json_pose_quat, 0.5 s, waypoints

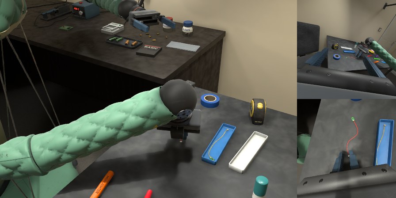R 707 -391 27, 9 48 -87, 98 -19 0, 18. L 665 -5 206, 56 -82 -7, -82 -57 11, 110. Camera 628 -1095 587, -1 85 -53, 100 -1 -2
{"right": {"position": [0.707, -0.391, 0.027], "rotation": [0.161, -0.745, -0.617, -0.195], "gripper": 0.018}, "left": {"position": [0.665, -0.005, 0.206], "rotation": [0.351, 0.665, -0.306, 0.584], "gripper": 0.110}}

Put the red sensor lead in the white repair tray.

{"right": {"position": [0.711, -0.392, 0.018], "rotation": [0.168, -0.726, -0.639, -0.190]}, "left": {"position": [0.665, -0.006, 0.206]}}
